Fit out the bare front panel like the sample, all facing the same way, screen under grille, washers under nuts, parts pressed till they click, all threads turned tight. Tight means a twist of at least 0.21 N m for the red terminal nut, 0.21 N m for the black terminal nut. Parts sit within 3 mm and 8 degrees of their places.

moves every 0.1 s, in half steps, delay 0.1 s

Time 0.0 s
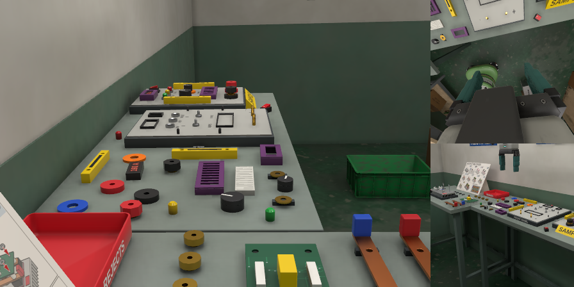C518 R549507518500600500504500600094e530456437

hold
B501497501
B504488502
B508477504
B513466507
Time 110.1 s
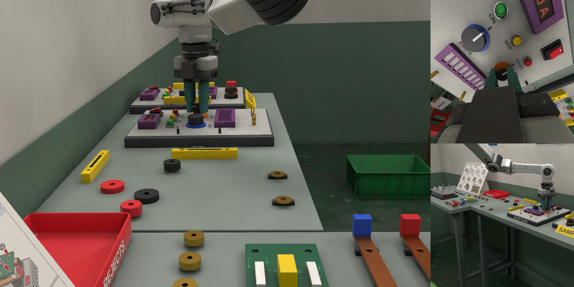C518 R485571529500600500409500542024e524502457

hold
R506530500
hold
hold
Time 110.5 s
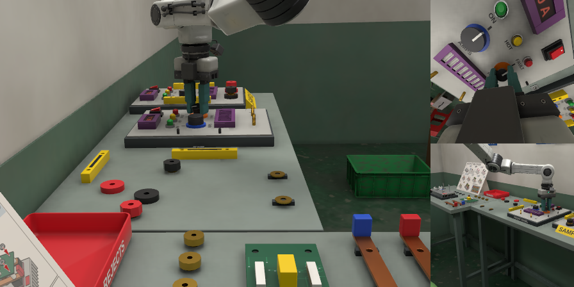C518 R486572529500600500409500542024e524502457

hold
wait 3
R504520500
R502512500
R502502500
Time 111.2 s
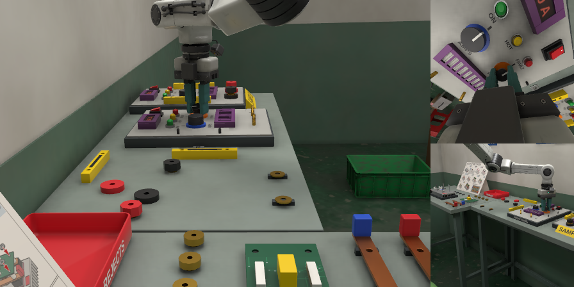C518 R486572529500600500409500542024e524502457

R500490500e494494494
R500480500e493490491
R500472500e492490493
R500478500e496492496
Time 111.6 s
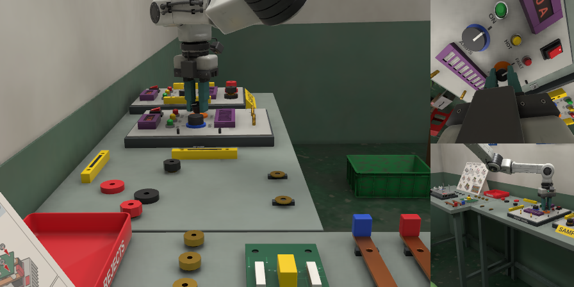C518 R486568529500600500409500542024e523501456

R500482500
hold
hold
R500500500
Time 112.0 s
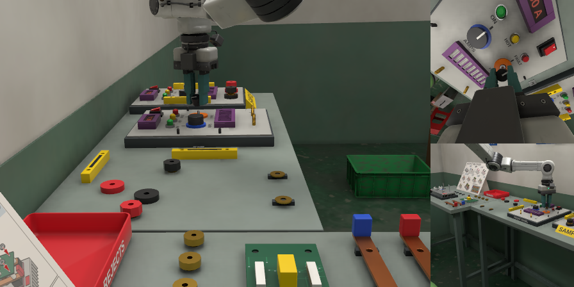C518 R485566529500600500409500542024e522500455

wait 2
R508500507
R521500516498500502500
R547500537496500504500
R572500557492500503500
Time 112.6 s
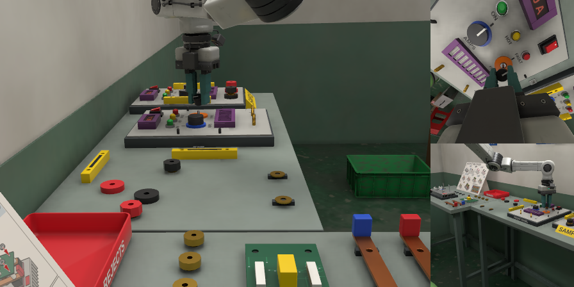C518 R488566532500600499409500542024e523501458

R593500573490500505500e506506563
R601500579488500505500e507502575
R603504581488500505500e512502585
R603510579490500505500e522502592
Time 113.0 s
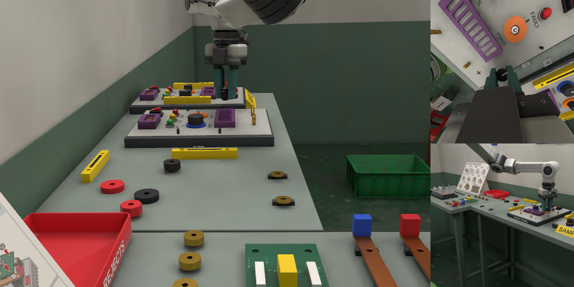C518 R511566550496599490409500542024e525502474

R597526575490500505500e530504592
R586542566492500503500e536504587
R559546546494500504500
R530536524
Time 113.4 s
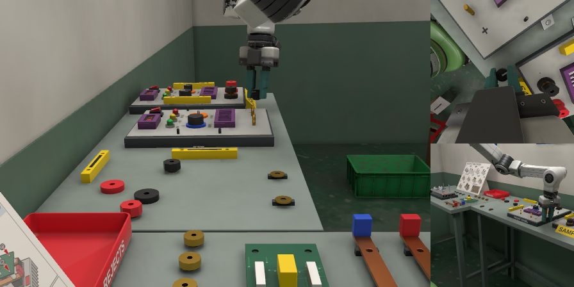C518 R527573563493598483409500542024e531502491

R511522509
R504510502
R500508500
R500512500
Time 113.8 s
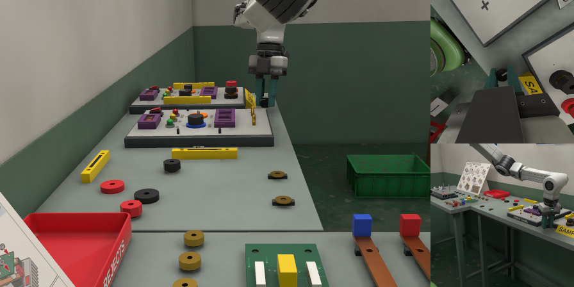C518 R530577565492598483409500542024e533503493

R500512500
R500510500
R500506500
R500504500
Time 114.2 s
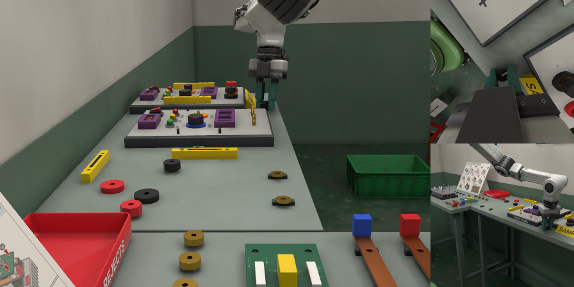C518 R530580565492598483409500542024e534504493

hold
R500500500500500500510
R500500500500500500508
hold
hold
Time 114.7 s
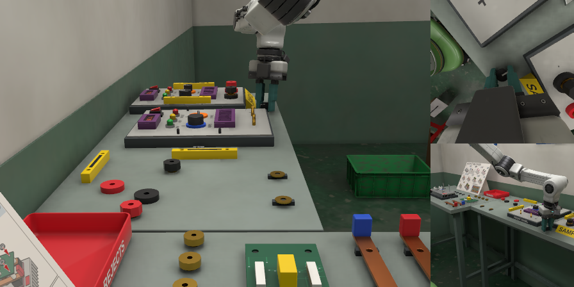C518 R530580565492598483409500542027e534504494

hold
hold
hold
hold
R500500500510500495500
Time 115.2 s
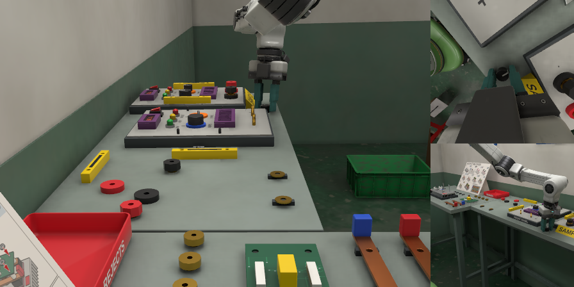C518 R530580565492598484409500542032e534504494

R500500502521500491500
R502498502523500490500
R502498504521500489500
R500500502513500493500
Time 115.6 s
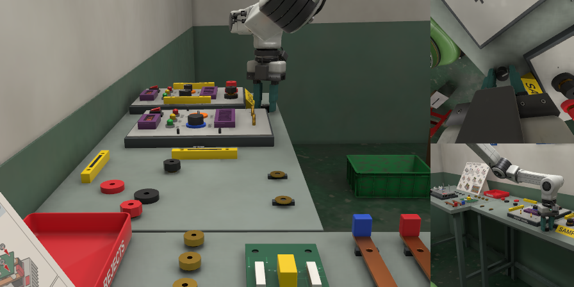C518 R530580565500600499409500542032e534508484

R500500500
R502500500502500500500
R500500500500500500468
hold
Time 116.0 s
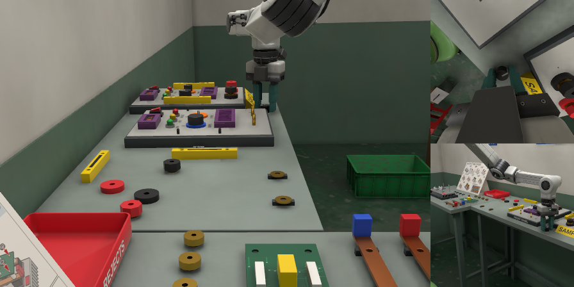C518 R530580565500600500409500542032e535509483

R500498500
hold
hold
hold
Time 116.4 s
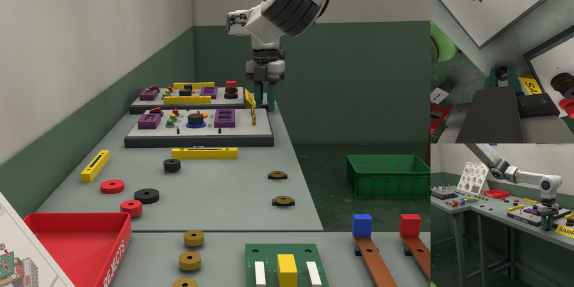C518 R530580565500600500409500542024e535509483

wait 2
R492490493e491494491
R481476485e483492481
R455452463e473488460
R428434443e466482441
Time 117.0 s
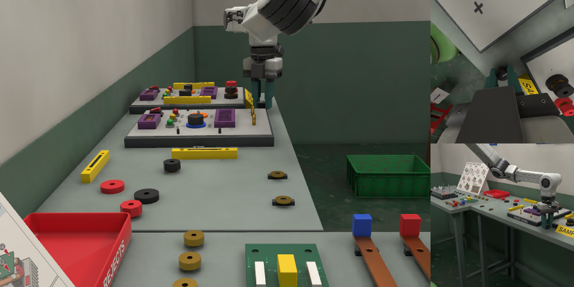C518 R525575561500600500409500542024e531507479

R407440427500500500500e465480433
R401460423e469480434
R397480419e474482438
R397492421e480482444
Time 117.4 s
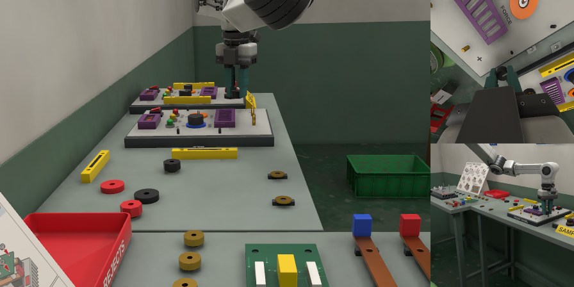C518 R505565545500600500409500542024e525503465

R405500425500502500500e485484453
R416500434e487484463
R441500454
R470502476
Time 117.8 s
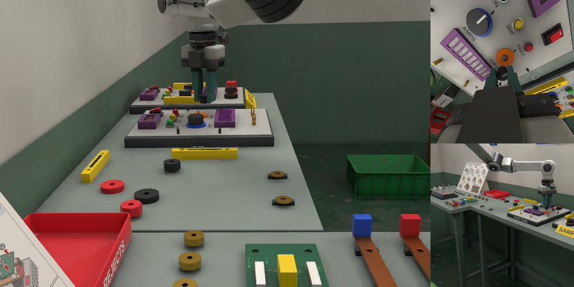C518 R487565531500600500410500543024e522500456

R489506491
R496510498
R502508500
R502504500
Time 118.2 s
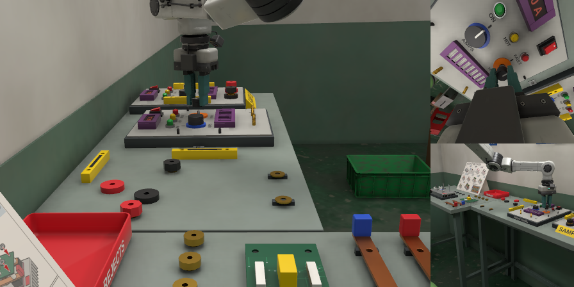C518 R486567530500600500410500543024e522500456

hold
hold
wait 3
R502500502
hold
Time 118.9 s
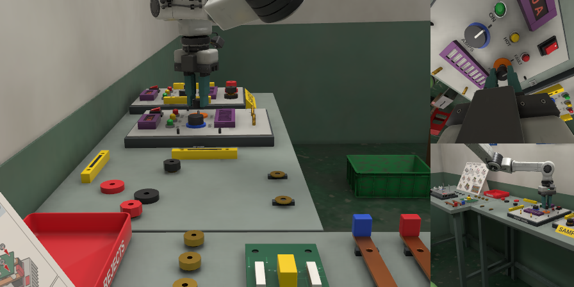C518 R486567530500600500410500543024e523500456

hold
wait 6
R500504500
R500510500
R500512500
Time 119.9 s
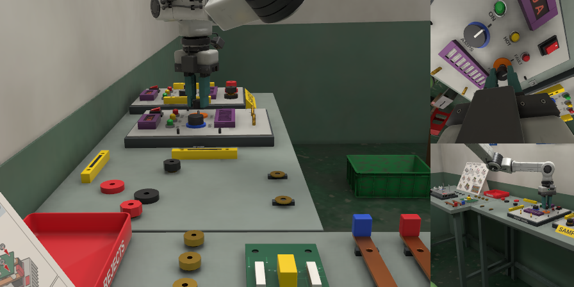C518 R486569530500600500410500543024e523501456

R500512500
R500512500
R500512500
R500510500
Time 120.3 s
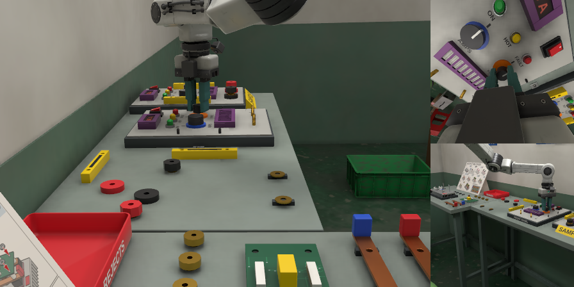C518 R486572530500600500410500543024e524501457

R500506500
R500504500
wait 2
R502506500
R502508498
R502512498
R502514498
R502516498498500500500
R502520498
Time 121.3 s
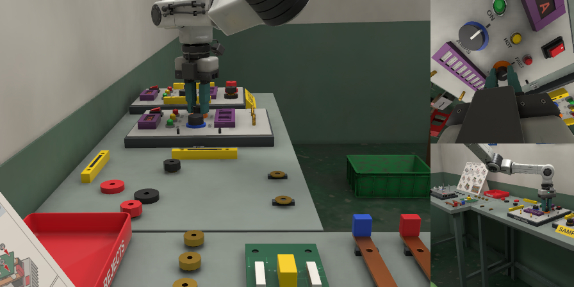C518 R486572530500600500410500543024e524502457

R502522498
R502524498
R502526498
R504528498
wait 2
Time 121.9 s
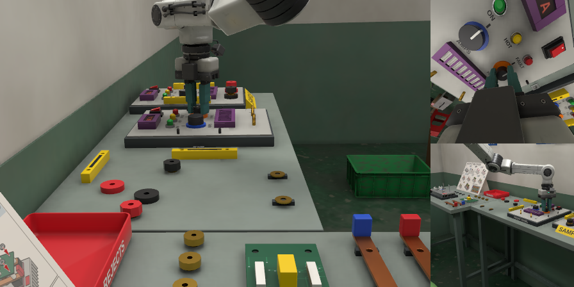C518 R486572530500600500410500543024e524502457

R502514498500500500509
R500502500500500500510
R500500500500500500507
hold
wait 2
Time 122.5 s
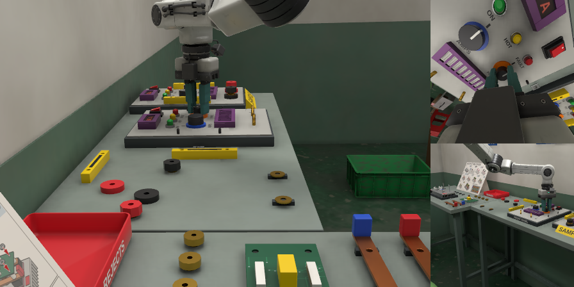C518 R486572530500600500410500543024e524502457

hold
hold
hold
R500496500
R500488500e492492497
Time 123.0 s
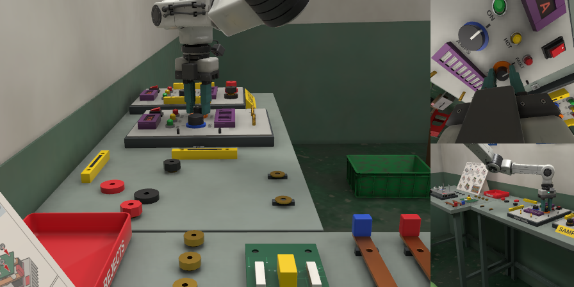C518 R486572530500600500410500543031e524502457

R500478498
R495464492500498500500
R487456479500496500500
R469468452500492502500
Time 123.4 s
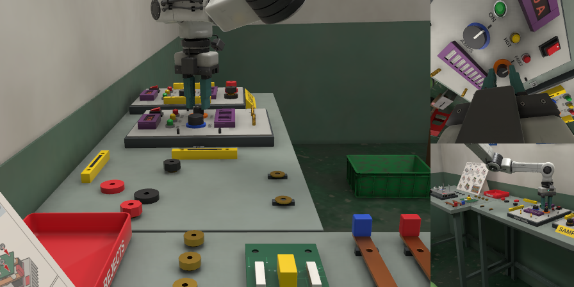C518 R485565528500600500409500542031e522500454

R451486422500488504494e502494444
R437496401502484504500e507494434
R432498391502482504500e509492434
R432500387502482504500e510492441
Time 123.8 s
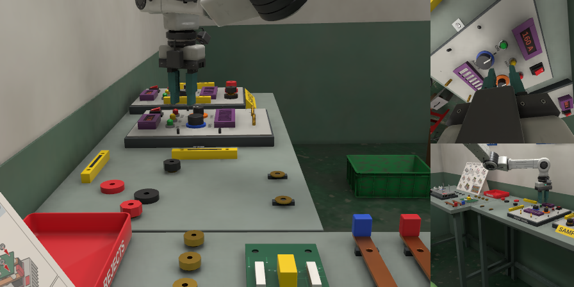C518 R474563512497600501406497533031e524499442

R432500387502482504500e510490447
R430500389502482504500e507488454
R428498389500482506500e503484460
R430500389500482506500e498482466
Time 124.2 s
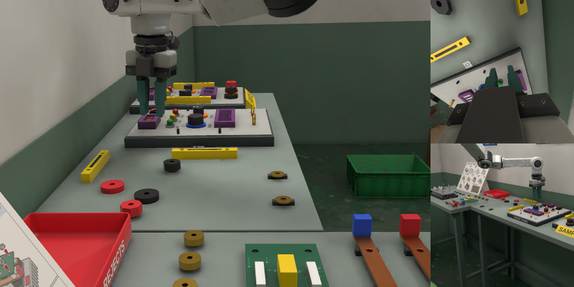C518 R459563488494600502402494520025e525496431

R432504389500482504500e496480474
R435516395500482504500e493482485
R442528410500484506500
R460534439500490504500
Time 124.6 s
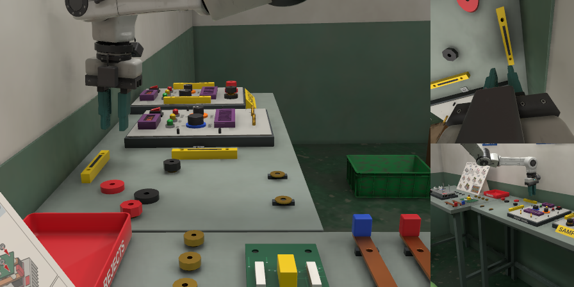C518 R445566464491600500401491507025e524492428

R478532466500494502500
R493522489
R498510498
hold
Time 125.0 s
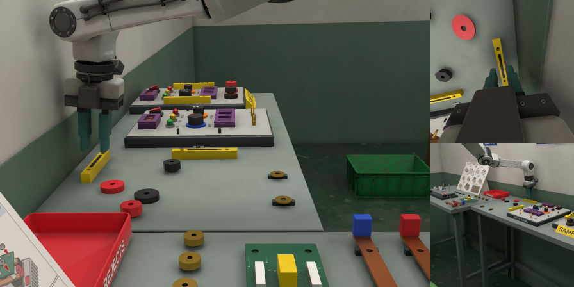C518 R441571458490599500401490503025e523492430

hold
hold
R500516500
R498530500
R498534502
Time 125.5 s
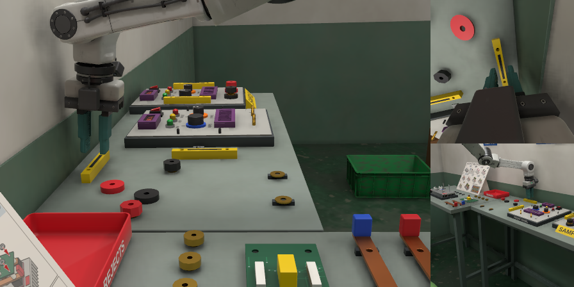C518 R441574458490599500401490503025e522493432

R500528500
R502518500
R500508500
R500502500
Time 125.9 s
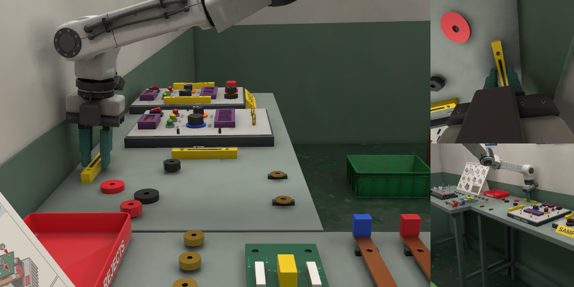C518 R441579458490599500401490503025e522493434

hold
R500500500500500500475
hold
hold
hold
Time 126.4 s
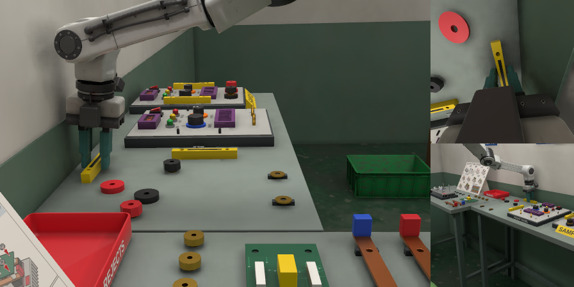C518 R441579458490599500401490503025e522493435

hold
hold
hold
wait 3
R510488507500508500500
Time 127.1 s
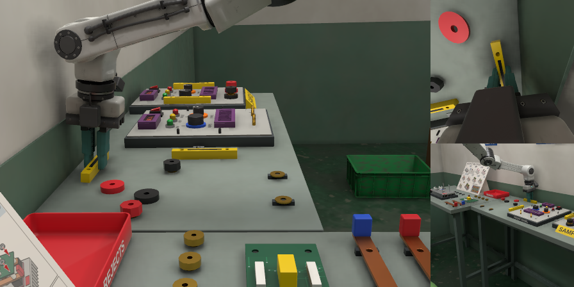C518 R441579458490599500401490503015e522493435

R523474516500520500500
R548454535500546498500e527508454
R574438555498570494500
R595446571497590492500
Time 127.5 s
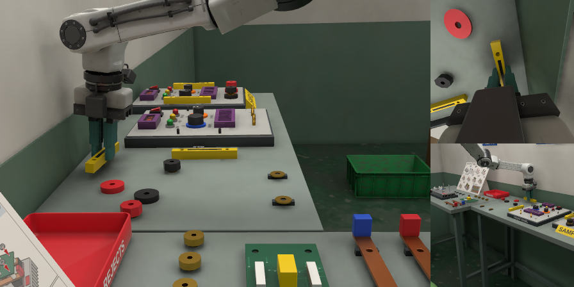C518 R450570465491600502406491534015e527495426

R609466580497600492500e524510470
R614486584494606494500e515506481
R614494582494606494500e505500492
R605498578492600493500e496496502
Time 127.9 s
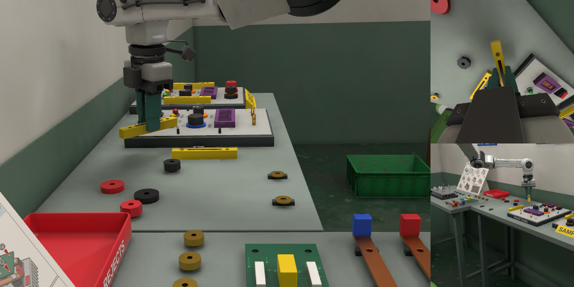C518 R473566482497600503455496589015e531497421

R593500569494590496500e489494507
R567502549496564498500e489494507
R536504527498534500500
R513506511498514500500
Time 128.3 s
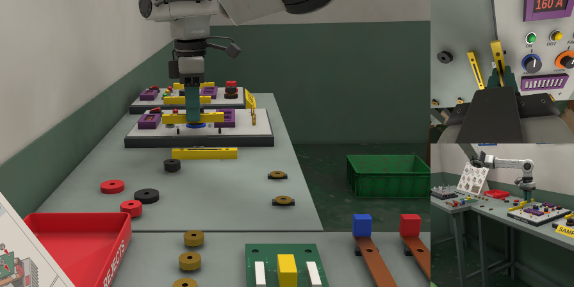C518 R487566493499600500499500600015e530496422

R504510504
R500508500
R500504500
hold
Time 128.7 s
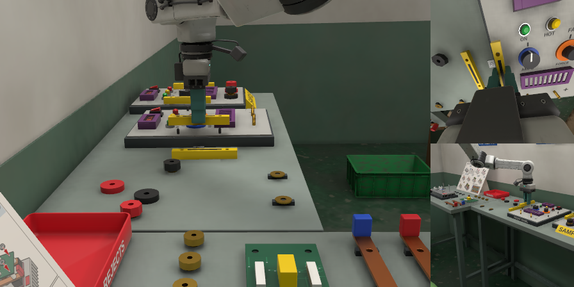C518 R488568494499600499503501600015e530496423

hold
R500506500502500498500
R500510500502502498500
R500512500
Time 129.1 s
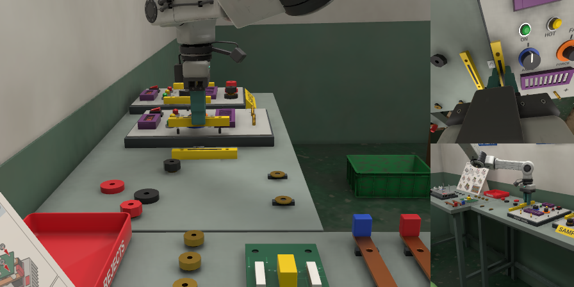C518 R488569494500600500503500600015e530497423

R500512500
R500514500
R500514500
R502512500
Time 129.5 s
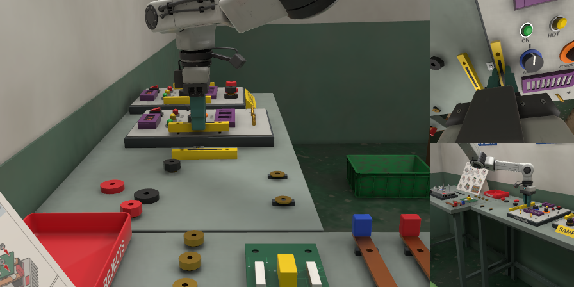C518 R488572493500600500503500600015e531498424

R502510500
R502512500
R502516500
R502520498
R504524498
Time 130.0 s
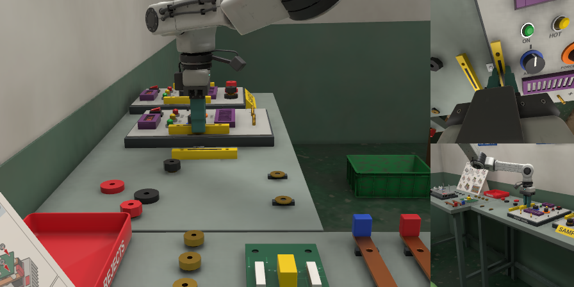C518 R488573494500600500503500600015e531498424

R504528498
R504532500
hold
hold
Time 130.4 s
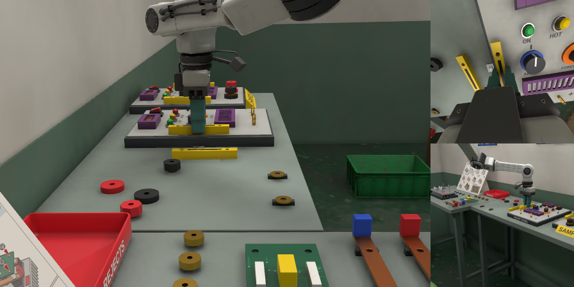C518 R488573493500600500503500600015e531498424

R502516500500500500509
R502504500500500500510
R500500500500500500507
hold
hold
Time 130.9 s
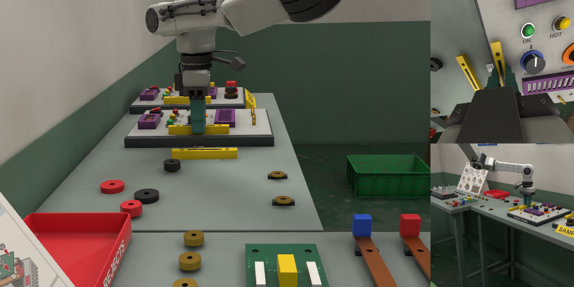C518 R488573493500600500503500600024e531499424

R500498500
R500488500
R502478498e495488492
R503462492e493482483
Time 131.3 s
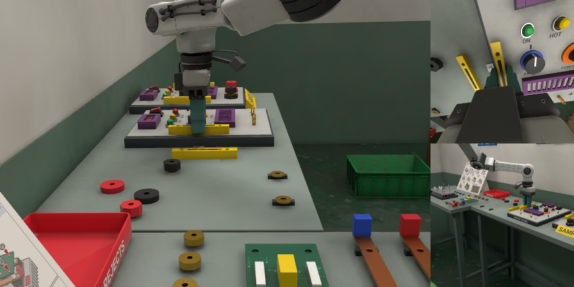C518 R488571493500600500503500600022e531498424

R503454480e500480474
R507468456500500500503e515486459
R513490433500498500500e532492444
R514514419
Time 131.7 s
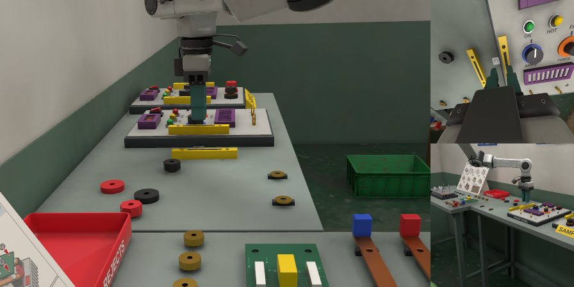C518 R489564487499600500503500600022e534495415

R513528423
R512536447
R506534470
R501522488
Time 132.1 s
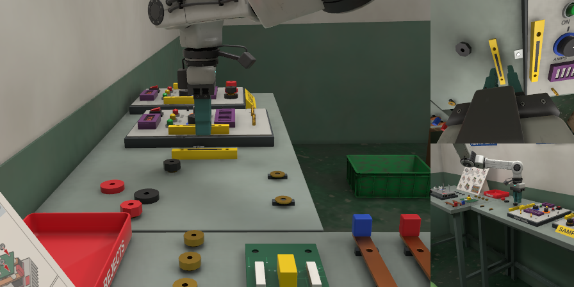C518 R492570473500600501503499600025e542496408

R500510496
hold
hold
hold
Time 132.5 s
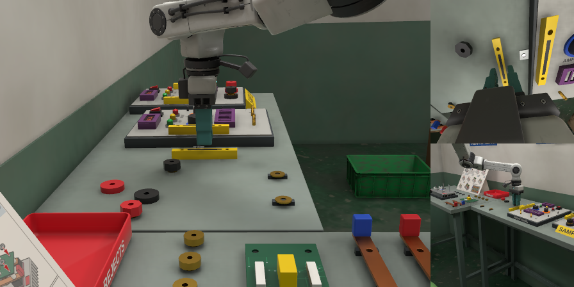C518 R492572472500600500503500600025e542497408

R500514500
R498528500
R500532500
R500528500500498500500
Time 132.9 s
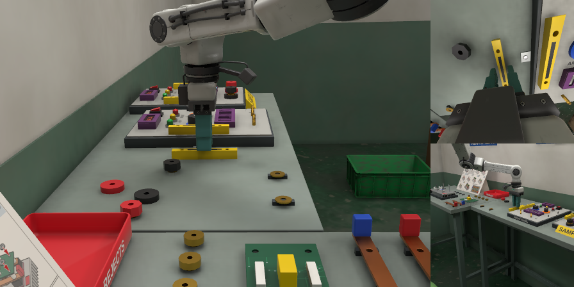C518 R492578472500600500502500600025e543499410

R500518500
R500510500
hold
R500500500
